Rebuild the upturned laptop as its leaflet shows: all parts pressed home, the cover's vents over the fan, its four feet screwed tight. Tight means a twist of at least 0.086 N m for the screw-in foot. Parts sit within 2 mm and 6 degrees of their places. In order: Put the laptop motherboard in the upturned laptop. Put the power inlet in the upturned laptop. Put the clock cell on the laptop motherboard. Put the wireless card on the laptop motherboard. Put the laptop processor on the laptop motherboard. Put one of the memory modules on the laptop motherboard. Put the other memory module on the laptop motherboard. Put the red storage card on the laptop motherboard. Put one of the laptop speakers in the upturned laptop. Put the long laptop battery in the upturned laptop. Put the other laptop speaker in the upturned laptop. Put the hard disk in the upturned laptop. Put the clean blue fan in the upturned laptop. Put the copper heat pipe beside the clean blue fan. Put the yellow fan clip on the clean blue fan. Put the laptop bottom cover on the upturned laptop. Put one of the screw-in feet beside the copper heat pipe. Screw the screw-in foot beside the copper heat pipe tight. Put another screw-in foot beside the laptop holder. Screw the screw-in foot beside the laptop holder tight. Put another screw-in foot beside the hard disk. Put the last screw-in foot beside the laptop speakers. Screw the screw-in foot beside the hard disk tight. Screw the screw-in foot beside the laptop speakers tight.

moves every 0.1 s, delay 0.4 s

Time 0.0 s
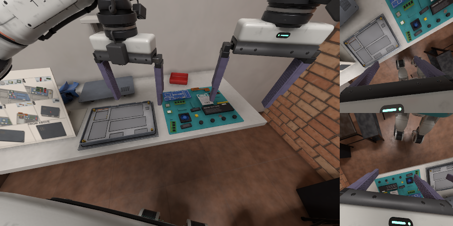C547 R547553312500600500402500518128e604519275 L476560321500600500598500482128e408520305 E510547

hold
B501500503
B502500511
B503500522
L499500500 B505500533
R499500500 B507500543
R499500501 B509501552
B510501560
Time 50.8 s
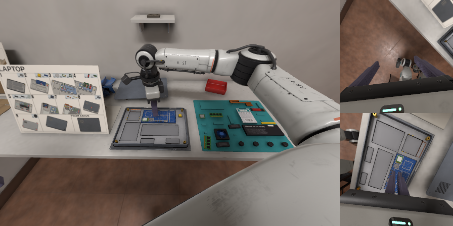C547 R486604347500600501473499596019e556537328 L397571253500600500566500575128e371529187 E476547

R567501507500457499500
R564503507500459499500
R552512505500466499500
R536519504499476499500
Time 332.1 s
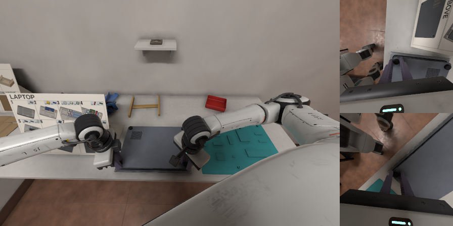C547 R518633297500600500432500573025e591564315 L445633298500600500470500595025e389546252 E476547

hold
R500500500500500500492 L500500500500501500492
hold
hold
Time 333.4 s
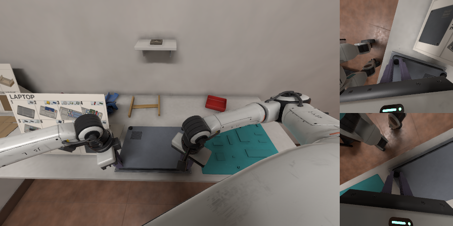C547 R518633297500600500419500559020e591563315 L445633298500600500458500591020e389547252 E476547

R501500500500556500500 L500500500500537500500
R501500500500557500500 L500500500500537500500
R501500500500556500500e500508495 L500500500500537500500
R501500500500556500500 L500500500500538500500
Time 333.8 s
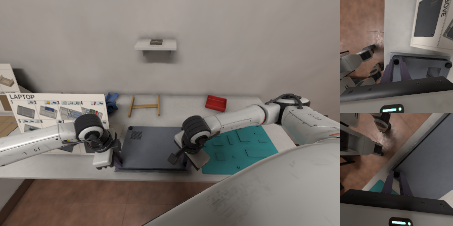C547 R518633297500600500452500588020e591565314 L445633298500600500487500599020e389546252 E476547

R501500500500556500500 L500500500500538500500
R501500500500556500500 L501500499500538500500
R501500500500557500500 L501500499500538500500e501494502
R500500500500557500500 L500500500500538500500
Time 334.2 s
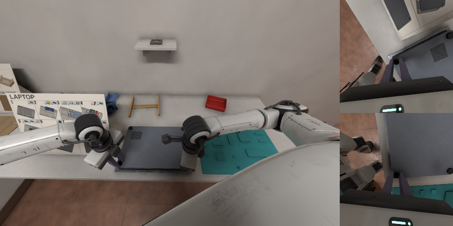C547 R518633297500600500533500594020e592570311 L445633298500600500541500591020e389545252 E476547

R500500501500556500500 L500500500500538500500
R500500501500556500500 L500500500500538500500
R501500501500549500500 L500500500500533500500
R501500500500536499500e499506497 L500500500500524500500
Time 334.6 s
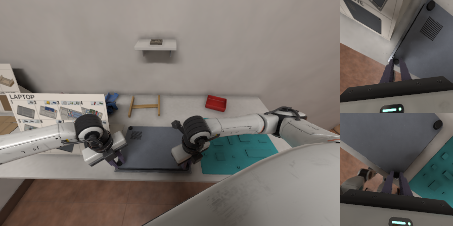C547 R518633297500600500593500538020e592574308 L445633298500600500584500555020e390543253 E476547

R501500500500521499500 L500500500500514501500
R501500500500509500500 L500500500500506501500
hold
L500500500500501500500
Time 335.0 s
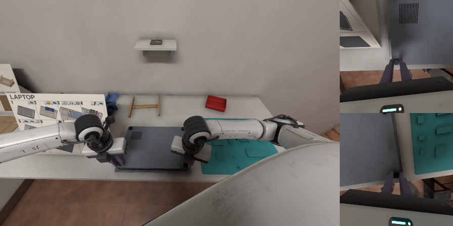C547 R518633297499600500592501461020e592580304 L445633298500600500600500505021e390542253 E476547

hold
hold
R500500500500500500515 L500500500500501500514
R500500500500500499511 L500500500500501500511
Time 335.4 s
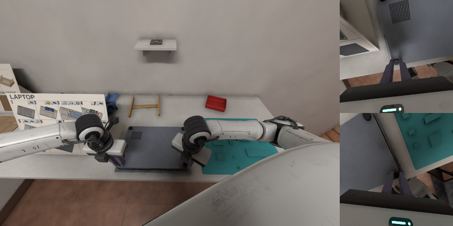C547 R518633297499600500583501444020e592580304 L445633298500600500600500493020e390542253 E476547

hold
hold
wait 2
R500495500 L500495500
R500486500e500489510 L500485500
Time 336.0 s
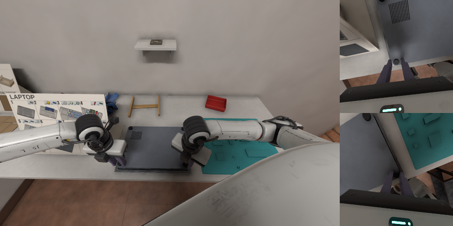C547 R518633297500600500583500444031e592580304 L445633298500600500600500492034e390542253 E476547

R500484500e500486512 L500484500
L500492500
hold
R500500500
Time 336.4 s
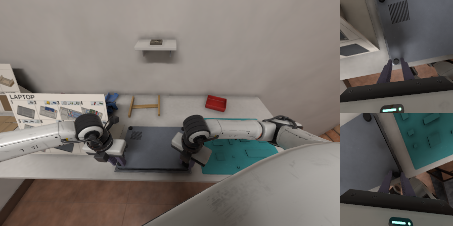C547 R518632297500600500583500444031e591580304 L445631298500600500600500492031e390541253 E476547

hold
R500494500500500500540 L500490499500500500540
R500483500500500500540e499487510 L499471499500499500540
R501472501500500501540e499475516 L494458493500499500540
R503466504500500500540e501467519 L485455481500499500540
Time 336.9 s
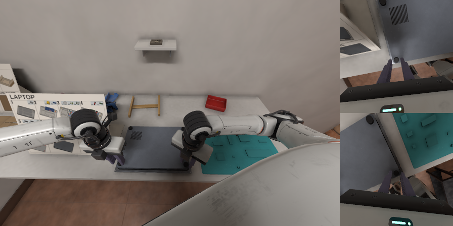C547 R518628297500600500583500444031e591577308 L445628298500600500600500492031e389539253 E476547

R507466510499500500540e507464514 L475465469499499500534
R513470518499500500521e516469504 L466482460
R518479525e521475496 L462495454499499500500
R520489529 L461499452
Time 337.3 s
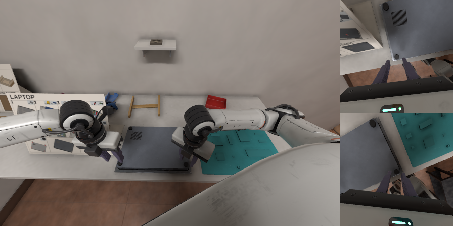C547 R518621297499600501583501444047e590571311 L444617297500600500600500493056e387534250 E476547

R519495528 L464500456
R517499523 L469501462499499500500
R512500516 L479501474
R505500508 L490501488
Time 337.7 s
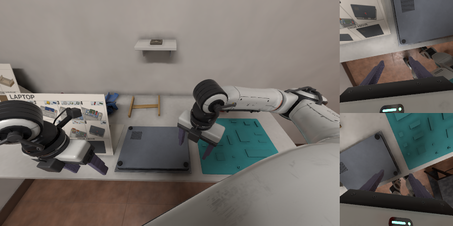C547 R524609305499600500583500444090e597557314 L430607281500600500600500494090e376529230 E476547

hold
hold
hold
hold
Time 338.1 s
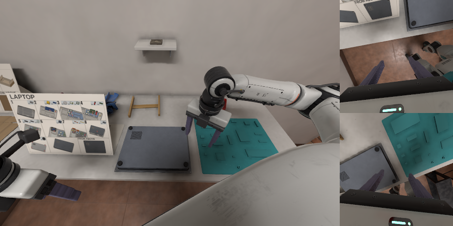C547 R531607315499600499583500444090e605553310 L418607265501600500600499495090e370531207 E476547

hold
hold
hold
hold
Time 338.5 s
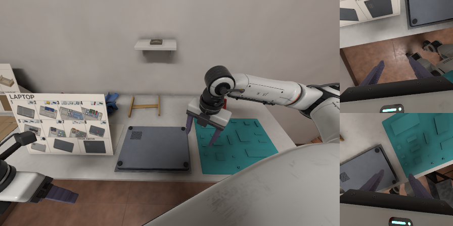C547 R531607315499600500583500444090e605553310 L417607264500600500600500495090e370531206 E476547

hold
hold
hold
hold
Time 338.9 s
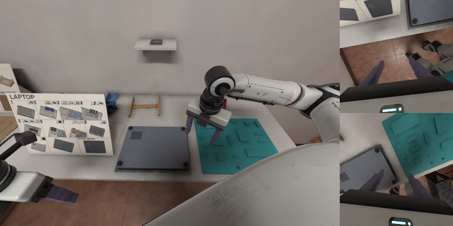C547 R531607315500600500583500444090e605553310 L417608264500600500600500495090e370531206 E476547

hold
hold
hold
hold
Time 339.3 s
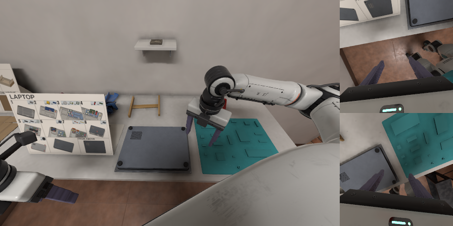C547 R531607315500600500583500444090e605553310 L417608264500600500600500495090e370531206 E476547

done
